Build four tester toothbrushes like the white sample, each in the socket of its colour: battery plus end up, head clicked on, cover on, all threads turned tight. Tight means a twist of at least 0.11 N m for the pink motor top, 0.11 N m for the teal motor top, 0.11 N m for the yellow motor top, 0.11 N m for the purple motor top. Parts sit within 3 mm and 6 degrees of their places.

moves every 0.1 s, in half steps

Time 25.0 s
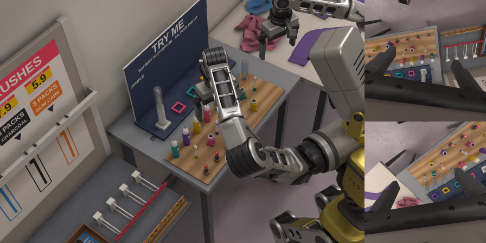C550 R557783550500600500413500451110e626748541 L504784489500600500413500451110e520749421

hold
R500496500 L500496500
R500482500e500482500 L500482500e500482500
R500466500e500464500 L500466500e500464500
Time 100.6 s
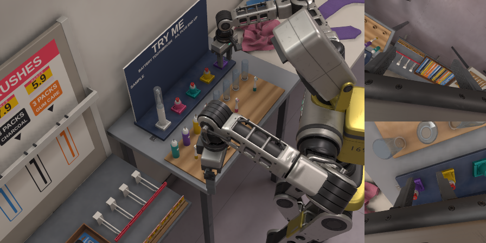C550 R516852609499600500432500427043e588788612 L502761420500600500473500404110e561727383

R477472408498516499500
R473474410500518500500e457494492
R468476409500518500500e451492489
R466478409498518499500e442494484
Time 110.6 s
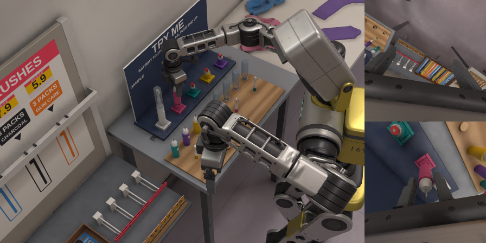C550 R467849571500600499559499419036e538789583 L502761420500600500473500404110e561727383

R500500500500394500500
R500500500500394500500e498496499
R500500500500394500500
R499500502500396500500
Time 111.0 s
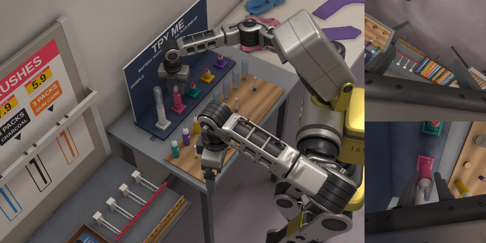C550 R467849571501600500599499487036e538789582 L502761420500600500473500404110e561727383

R500500500500396500500
R500500500500408500488
R500500500500484500500e500496500
R500500500500564500500
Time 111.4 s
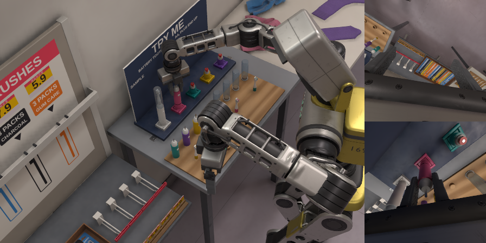C550 R467849571501600500593499537027e538789582 L502761420500600500473500404110e561727383

R500500500500598500500
R500500500500606500500e502498501
R500500500500606500496
R500500500500606500500
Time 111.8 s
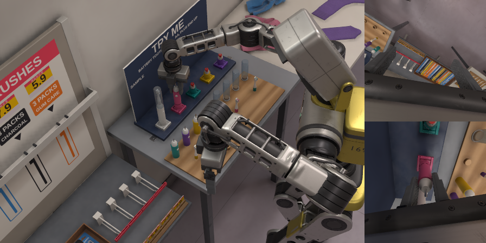C550 R467849571501600499592499461027e538789582 L502761420500600500473500404110e561727383

R499500502502606501500
R499500502502606501500e500498503
R499500502500606500500
R499500502500606500500
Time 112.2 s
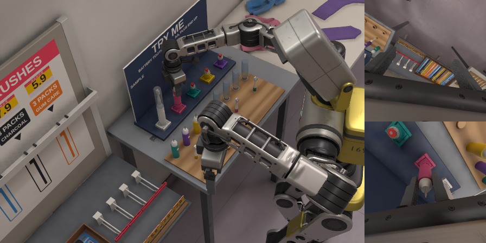C550 R467849570500600499536499407027e538789583 L502761419500600500473500404110e561727383

R499502502502606501500e500498503
R500502500502604501500
R499500502500604500500
R499500502500606500500
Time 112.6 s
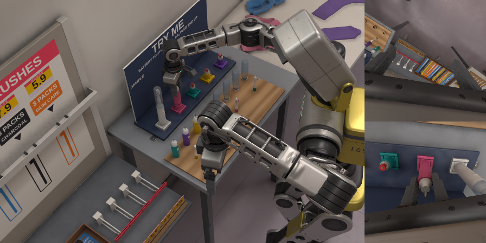C550 R467849571500600499458499409027e539789583 L502761420500600500473500404110e561727383

R500502500501606498500e503498500
R500502500500606500500
R500502500500606500500
R500502500500590500510
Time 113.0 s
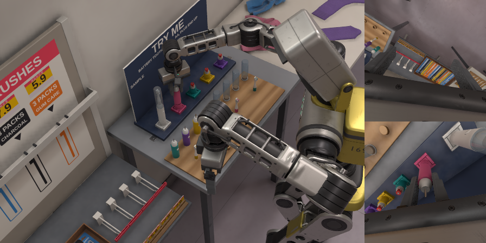C550 R467849571499600499405499468027e539790583 L502761420500600500473500404110e561727383

R500502500500516500509
R500500500500436500500e500494500
R500498500502402501500
R498498499502396501500
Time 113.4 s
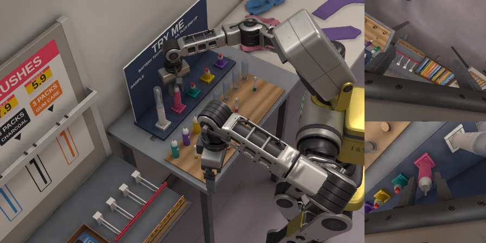C550 R467849571499600500417499445036e539789583 L502761420500600500473500404110e561727383

R500502500500394500500
R500502500500394500500e500498500
R500500500500394500500
R500498500500394500500
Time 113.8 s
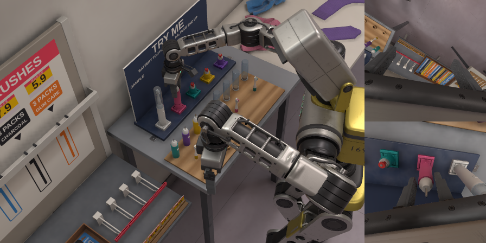C550 R467849571499600499482499402036e539789583 L502761420500600500473500404110e561727383

R500500500500394500500
R500500500500394500500e497496497
R500500500500396500500
R500500500500396500500
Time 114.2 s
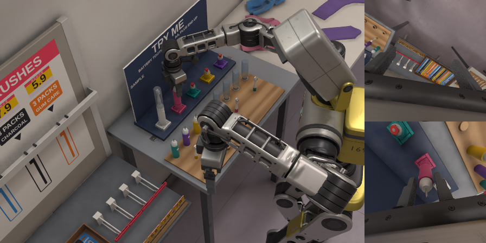C550 R467849571500600499559499419036e538789583 L502761420500600500473500404110e561727383

R502502501500394500500
R500500500502394501500e502496501
R500498500502394501500
R500498500500394500500
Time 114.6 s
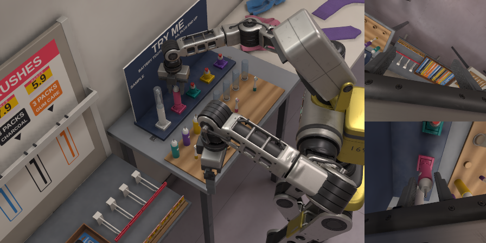C550 R467849571500600500599500487036e538789583 L502761420500600500473500404110e561727383

R500502500500396500500
R500502500500402500500e500494500
R500500500500440500500
R499498502500480500500
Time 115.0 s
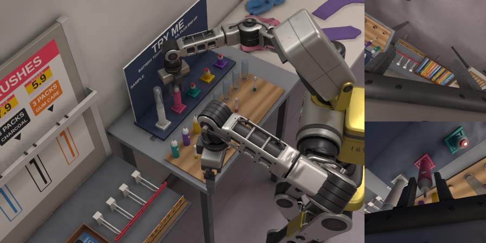C550 R467849571501600500586499550036e538788583 L502761420500600500473500404110e561727383

hold
hold
R501500498500544500488
R501500498500590500500
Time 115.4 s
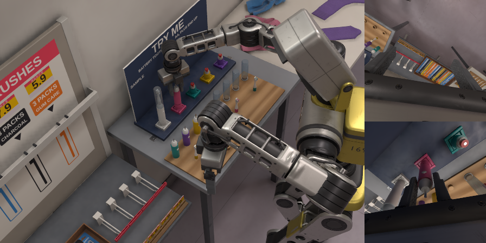C550 R467849571501600500592499540027e538789583 L502761420500600500473500404110e561727383

R500500500500606500500
R500500500500606500500e502500501
R500500500500606500496
R499500502500604500500
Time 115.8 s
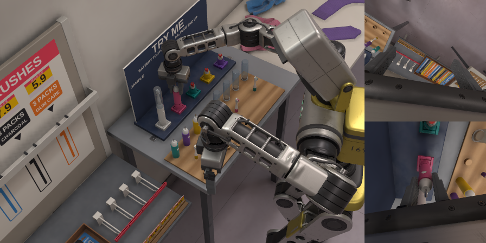C550 R468849571501600499592499461027e538789583 L502761420500600500473500404110e561727383

R499500502500604500500e502496501
R499500502500606500500
R499500502500606500500
R500500500502606501500
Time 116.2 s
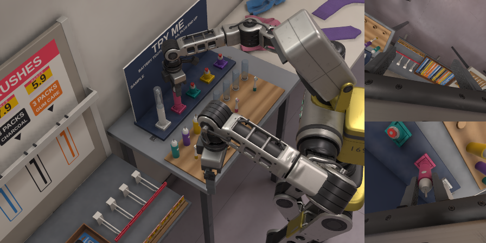C550 R467849571500600498536498407027e538789583 L502761420500600500473500404110e561727383

R500500500502606501500e502498504
R499500502500606500500
R499500502501606498500
R499502502501606498500
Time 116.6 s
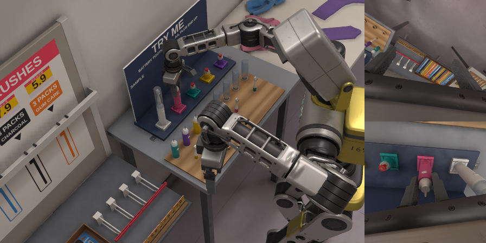C550 R467849570500600499457499410027e539790583 L502761420500600500473500404110e561727383

R499500502502606501500e499498502
R500502500502604501500
R502502501500604500500
R500502500500592500510
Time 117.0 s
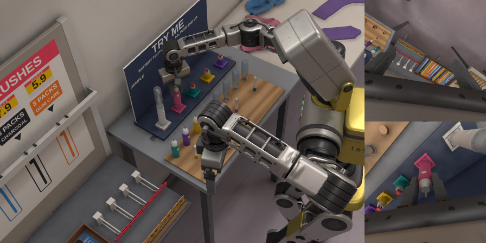C550 R467849571499600500405499468027e539790583 L502761420500600500473500404110e561727383

R500502500500516500509e502494501
R500500500500436500500
R500498500500402500500
R500500500500394500500
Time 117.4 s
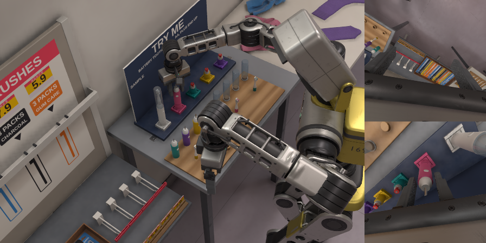C550 R467849571499600500417499445037e539789583 L502761420500600500473500404110e561727383

R500500500500394500500
R501500498500394500500e500496500
R500500497500394500500
R500500500500396500500
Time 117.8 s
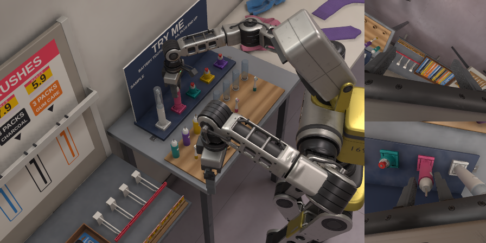C550 R467849571500600499483499402036e539789583 L502761420500600500473500404110e561727383

R500500500500396500500
R500500500500394500500e497494497
R500500500500394500500
R499500502502394501500
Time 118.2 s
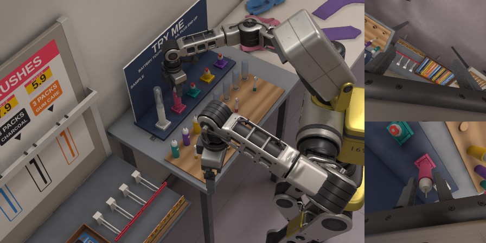C550 R467849571500600499559499419036e538789583 L502761420500600500473500404110e561727383

R500500500500394500500
R500500500500396500500
R500500500500396500500e498496499
R502500501500394500500
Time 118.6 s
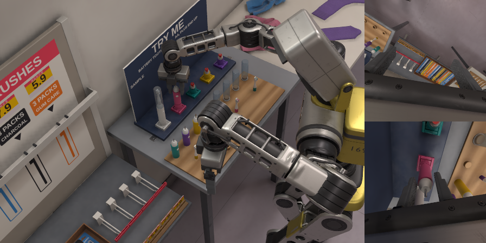C550 R467849571501600500599499486036e538789582 L502761420500600500473500404110e561727383

R500500500500394500500
R500502500500410500488
R500500500500484500500e502494501
R500500500500564500500
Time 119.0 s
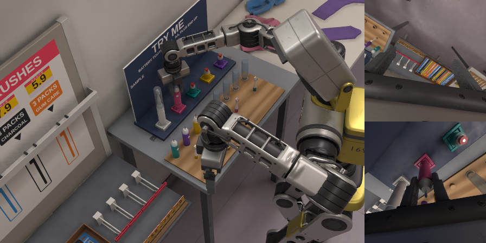C550 R467849571501600500593499537027e538789582 L502761420500600500473500404110e561727383

R500500500500598500500
R500500500500604500496
R499500502500606500500
R499500502500606500500e502496501
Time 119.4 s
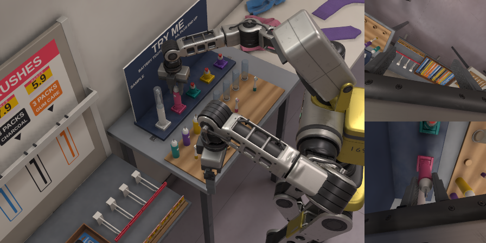C550 R467849571501600499592499462027e538790582 L502761420500600500473500404110e561727383

R500500500502606501500
R500500500502606501500
R499500502500606500500
R499500502500606500500e502500501
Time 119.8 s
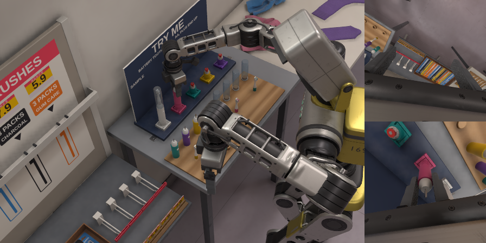C550 R467849570500600499536499407027e538790583 L502761420500600500473500404110e561727383

R499500502500606500500
R499500502500606500500
R499500502501606498500e498496499
R499500502503606500500
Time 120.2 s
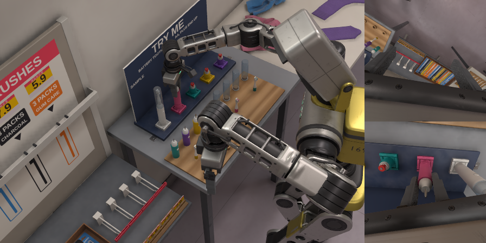C550 R467849570500600498457499410027e538789583 L502761420500600500473500404110e561727383

R500500500503604500500
R502500501500604500500
R502500501500606500500e503500503
R500500500500592500510
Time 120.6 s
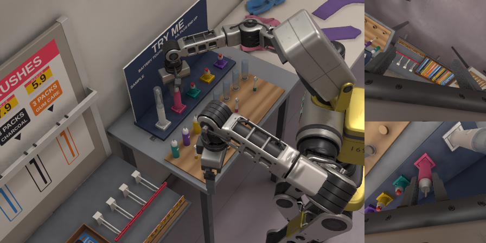C550 R467849571499600499405499468027e539790583 L502761420500600500473500404110e561727383

R500500500501518498509
R500500500501440498500
R498500499500406500500e503494500
R500500500499400502500
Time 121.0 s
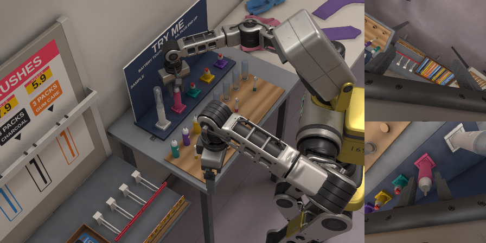C550 R467850571500600500415499447036e539790583 L502761420500600500473500404110e561727383

R500500500500400500500
R501502498500400500500
R501500498500400500500
R502500501500400500500e500494500
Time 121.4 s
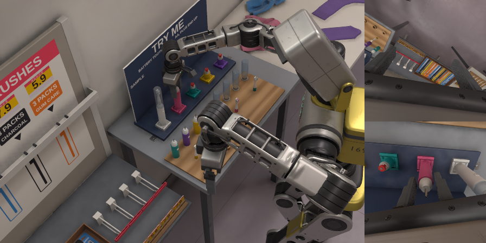C550 R467849571500600499476499403036e539790583 L502761420500600500473500404110e561727383

R500500500500398500500
R498498499502398501500
R500500500500400500500
R500500503500400500500
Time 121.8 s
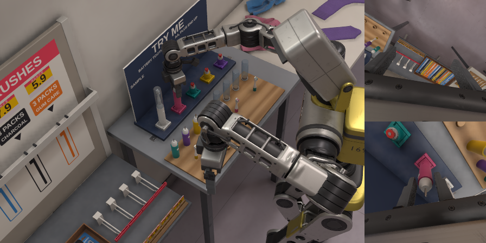C550 R467849571500600499551499414036e538790583 L502761420500600500473500404110e561727383

R500500500500400500500e498494499
R500500500500400500500
R500500500500400500500
R500502500500400500500
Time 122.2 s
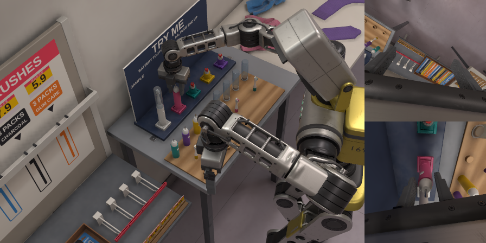C550 R467849571501600500596499473036e538789582 L502761420500600500473500404110e561727383

R500500500500400500500
R500500500500406500500e500494500
R500500500500442500500
hold
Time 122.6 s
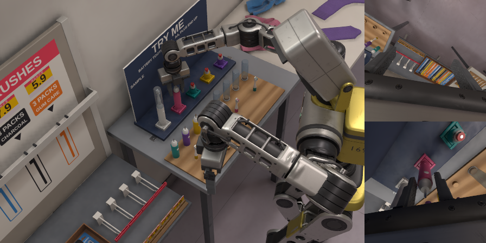C550 R467849571501600500594499535036e538789582 L502761420500600500473500404110e561727383

R500500500500498500500
R500500500500500500486
hold
hold
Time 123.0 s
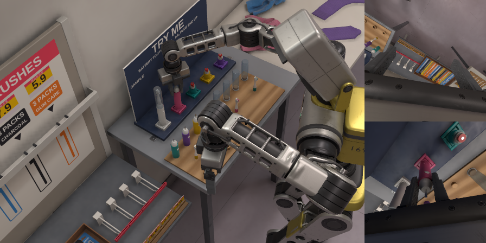C550 R467849571501600500593499536027e538789582 L502761420500600500473500404110e561727383

hold
R500500500500500500494
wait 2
R500500500500540500500
R500500500500580500500
R500500500500594500500
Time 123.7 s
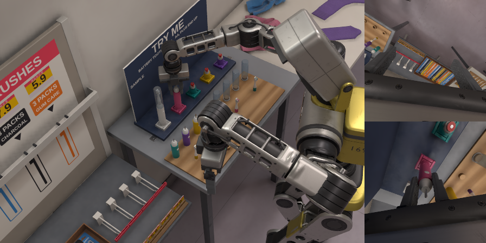C550 R467849571501600500600499498027e538789582 L502761420500600500473500404110e561727383

R500500500500594500500e502500501
R500500500500594500500
R500500500500594500500
R499500502502594501500e505496504
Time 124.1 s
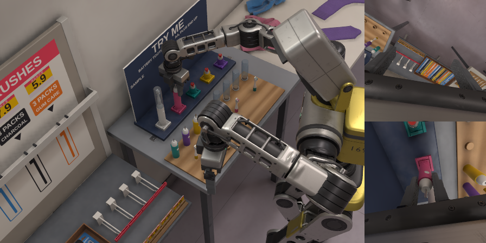C550 R468850571501600499574499433027e538790582 L502761420500600500473500404110e561727383

R499500502502594501500
R499500502500594500500
R499500502500596500500
R499500502502596501500e500498503
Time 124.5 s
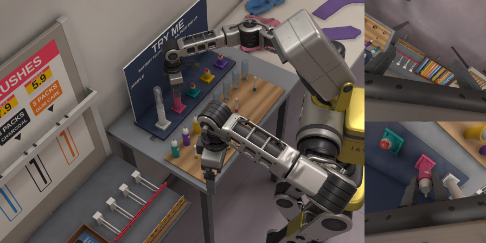C550 R468850570500600498511498401027e538790583 L502761420500600500473500404110e561727383

R499500502502594501500
R499500502502594501500
R499500502501590498500
R500500503500558500504
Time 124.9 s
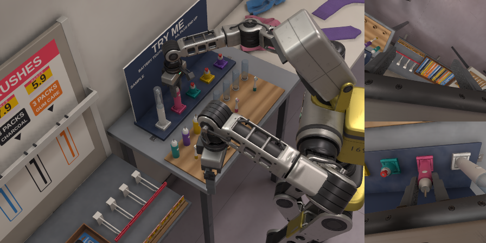C550 R467850571500600499449499414027e539790583 L502761420500600500473500404110e561727383

R500500500500522500500
hold
hold
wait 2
R500500500500502500516
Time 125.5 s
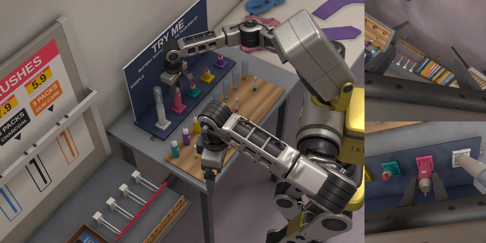C550 R467850571499600499445499416027e539790583 L502761420500600500473500404110e561727383

hold
hold
R500500500
hold
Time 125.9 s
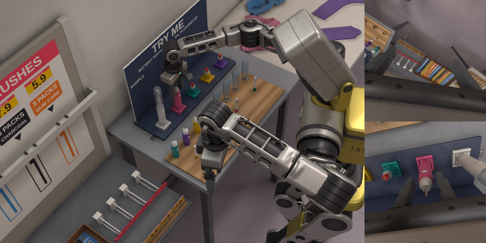C550 R467850571499600499444499417043e539790583 L502761420500600500473500404110e561727383

hold
R508500494
R516500485500502500500e509492514
R524496470500508500500
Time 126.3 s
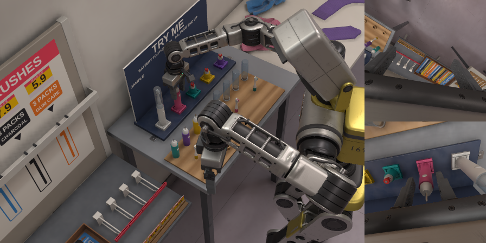C550 R470849568499600500443499418043e540790585 L502761420500600500473500404110e561727383

R528492453500512500500
R522488432500516500500
R513484416498520499500
R502482406498524499500
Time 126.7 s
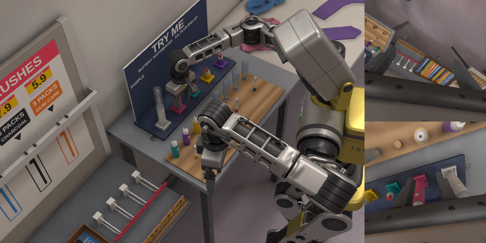C550 R474846552499600499432499426043e540789585 L502761420500600500473500404110e561727383

R492482403501528498500
R485482405501528498500e462490440
R479482405500528500500e462484435
R475486407500526500500
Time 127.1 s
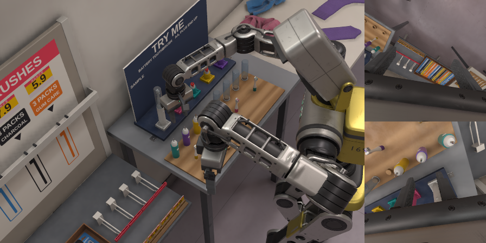C550 R470843531500600500418500442043e532786572 L502762420500600500473500404110e561727383

R475492410500522500500
R478498422499518502500
R483510440500512500500
R489516467500506500500
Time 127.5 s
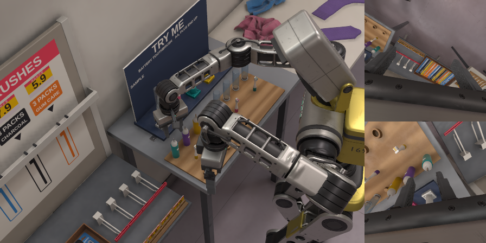C550 R466843515500600500412500453043e526787556 L502761420500600500473500404110e561727383

R495518485
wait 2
R500500500
hold
R500502500
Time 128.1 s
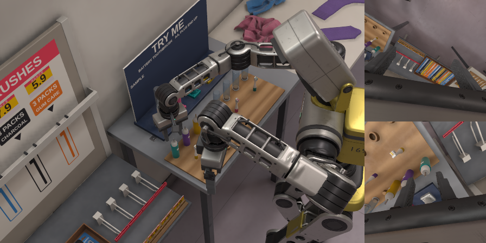C550 R465845514500600500412500453043e525788554 L502761420500600500473500404110e561727383

R500508500
R500518500
R500534500
R500546500
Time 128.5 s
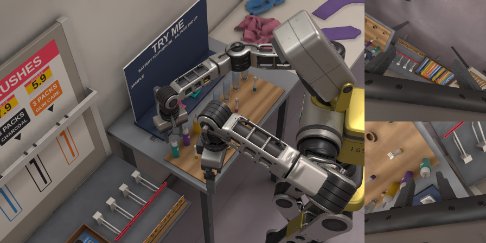C550 R465849514500600500412500453043e525790554 L502761420500600500473500404110e561727383

R500552500
R500550500
R500538500e501512493
R500522500
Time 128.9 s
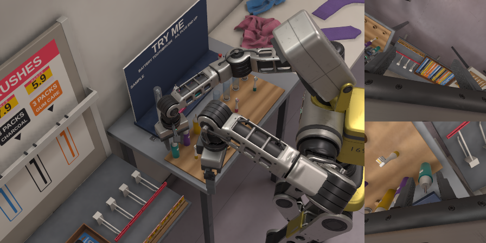C550 R465860514500600500412500453043e526795552 L502761420500600500473500404110e561727383

R499510502
hold
hold
R500498500500500500481
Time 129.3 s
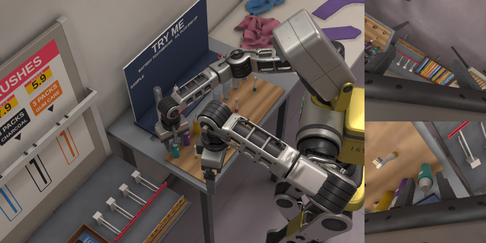C550 R465861514500600500412500453043e526796552 L502761420500600500473500404110e561727383

hold
hold
R500500500
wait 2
R500490500
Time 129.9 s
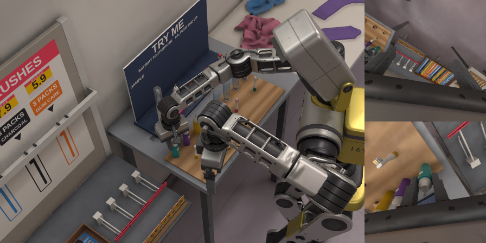C550 R465861514500600500412500453027e526796552 L502761420500600500473500404110e561727383

R500478500
R500458500
R500440503500498500500
R504424517500488500500
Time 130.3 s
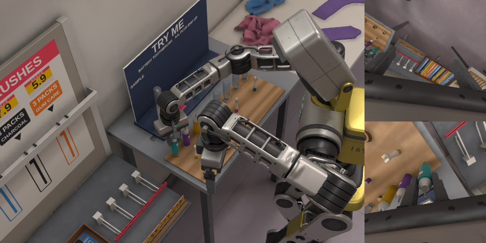C550 R465852515500600500412500452027e526792554 L502761420500600500473500404110e561727383

R508418533498474499500
R512426556498450499500
R518442574500428500500e520466565 Le500500500
R518460580500414500500e524474566
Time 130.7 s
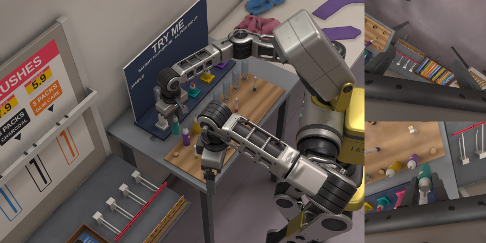C550 R468836526499600500435499424027e529784566 L502761420500600500473500404110e561727383

R518474577501408498500e525486556
R516484573501404498500e529492552
R515490568500404500500e529494549
R514492566500404500500
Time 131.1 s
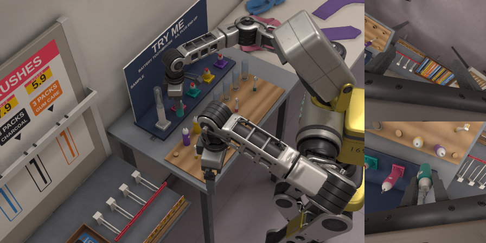C550 R472832543500600500501500400027e535781578 L502761420500600500473500404110e561727383

R514494566500404500500
R516502564500404500500
R514502563500404500500
R514504566502404501500e525496532
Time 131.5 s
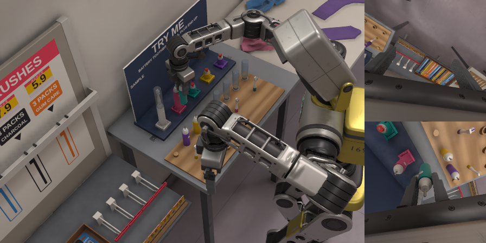C550 R475831557500600499568499427027e541782586 L502761420500600500473500404110e561727383

R514506566502404501500
R515508568500404500500
R516512573501404498500
R517516578500404500500
